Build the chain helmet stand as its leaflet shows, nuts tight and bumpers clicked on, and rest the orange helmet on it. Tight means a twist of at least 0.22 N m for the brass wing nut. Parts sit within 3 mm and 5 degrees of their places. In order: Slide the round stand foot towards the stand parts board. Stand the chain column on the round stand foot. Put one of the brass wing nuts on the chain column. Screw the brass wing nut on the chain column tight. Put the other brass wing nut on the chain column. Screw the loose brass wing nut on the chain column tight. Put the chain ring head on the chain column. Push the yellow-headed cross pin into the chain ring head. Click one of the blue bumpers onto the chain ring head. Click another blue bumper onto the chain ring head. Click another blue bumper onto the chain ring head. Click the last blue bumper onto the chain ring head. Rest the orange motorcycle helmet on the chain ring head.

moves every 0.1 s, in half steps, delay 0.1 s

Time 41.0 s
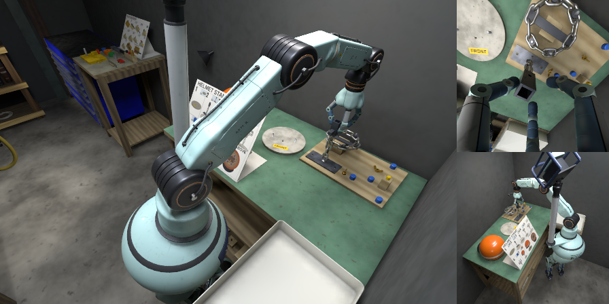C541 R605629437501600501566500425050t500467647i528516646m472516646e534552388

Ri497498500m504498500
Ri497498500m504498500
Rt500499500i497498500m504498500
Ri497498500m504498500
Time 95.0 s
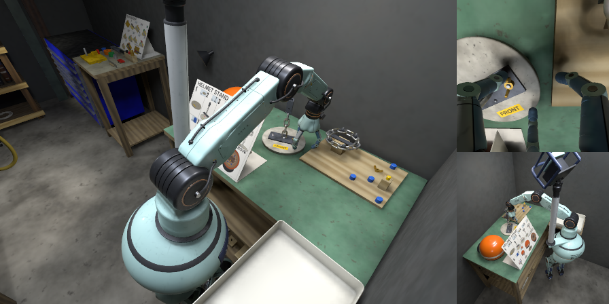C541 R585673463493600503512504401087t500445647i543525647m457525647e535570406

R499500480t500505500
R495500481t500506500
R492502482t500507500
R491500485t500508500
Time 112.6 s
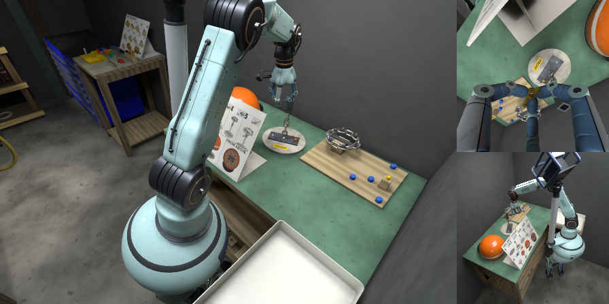C541 R549618460506600499533499594011t500483632i511506632m491505632e503530390

R482522527497458501500
R487530527497462501500
R489538528497466501500
R495548528498472499500
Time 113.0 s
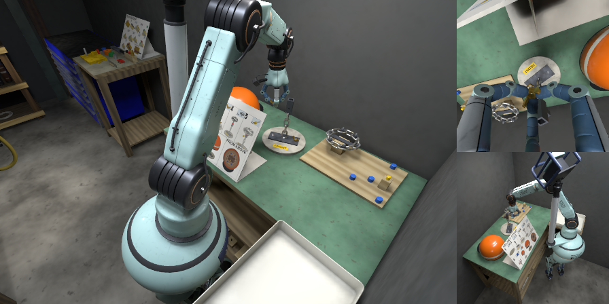C541 R545624466506600498503502600011t500483632i511506632m491505632e503534396

R503558529498480499500
R510566528500488500500
R513572527500494500500
R515576528
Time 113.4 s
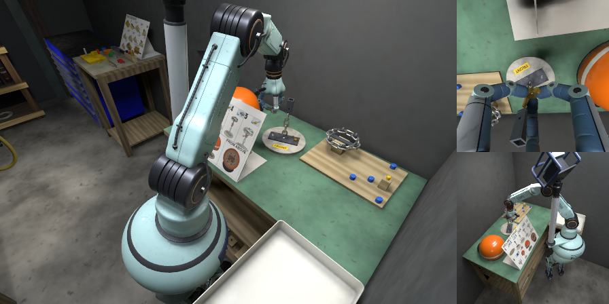C541 R546637472506600498489503599011t500483632i511506632m491504632e507541404

R518580529
R518582529
R518576525
R511546515
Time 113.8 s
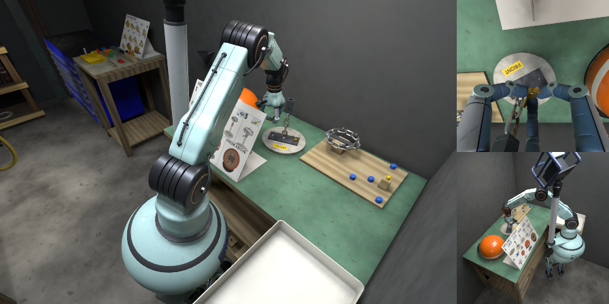C541 R550655479506600497489504599011t500483632i511506632m491504632e512553413

hold
hold
hold
R507530509
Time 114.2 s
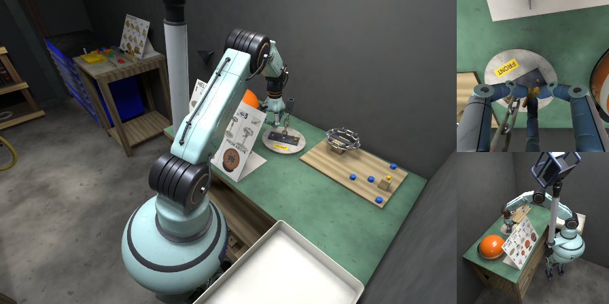C541 R550659480507600498489503599011t500483632i511506632m491504632e512554414

R513558521500498500500
R513558521m505497497
R509544515
R505528509
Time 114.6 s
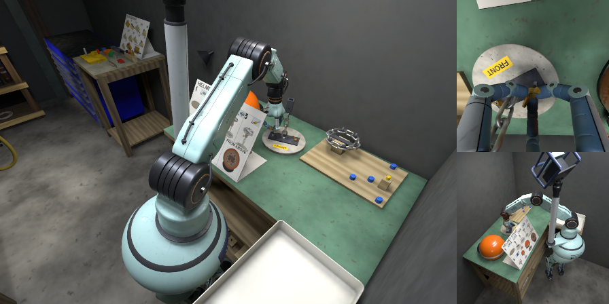C541 R553669484506600497488503599011t500483632i511506632m491505632e515564419

R504516506
hold
hold
hold
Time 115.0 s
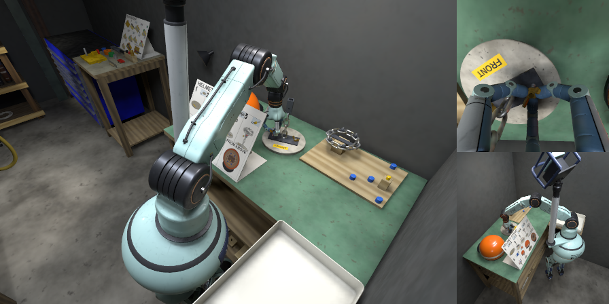C541 R553673485507600498488503599011t500483632i511506632m491505632e515565420

hold
hold
R499504502
R498506504
R498508504
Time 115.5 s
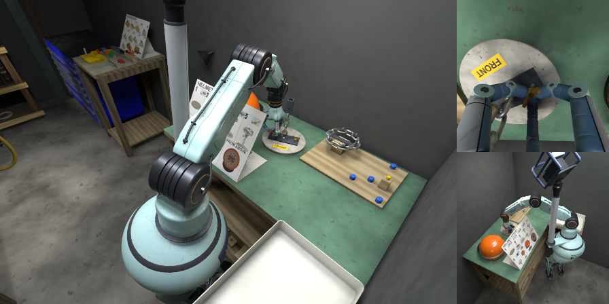C541 R553673485507600498488503599011t500483632i511506632m491505632e515566420

R499508502
R500510500
R501512498
R501510498
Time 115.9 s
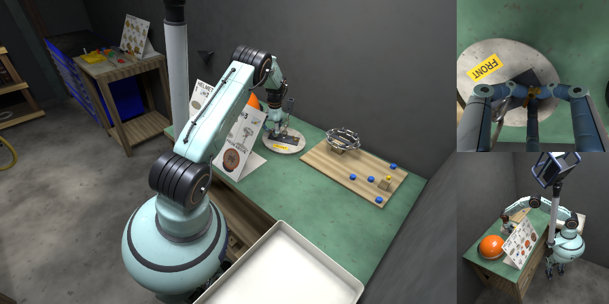C541 R553675486507600498488503599011t500483632i511506631m491505632e516567421

R500510500
hold
hold
hold
R499500502t500503499i497497498m502499499
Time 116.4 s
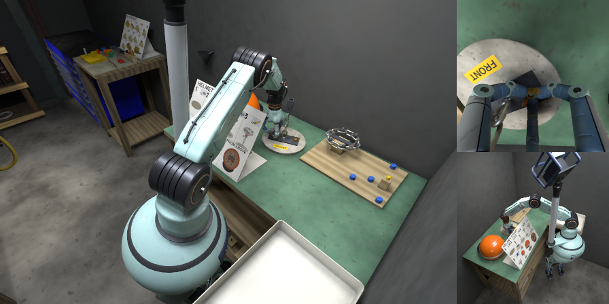C541 R553676486507600498488503599012t500482633i511506631m490505633e516568421

R498500504t500501500i499500500m501500500
Rt500498500i502501500m498501500
R496500505t500496499i504502500m496502500
R496498505t500490500i510506500m487508499
R497498503t500482504i520512507m478513506
R497496503t500472513i526516515m472517514
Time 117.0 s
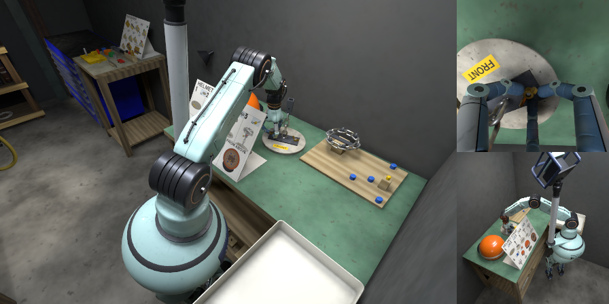C541 R552676486507600498488503599035t500471634i521511633m479511634e515568422

R497496503t500478512i521513513
R497496503t500489507i514508507m487508507
R496502500t500495503
R497496501t500500501
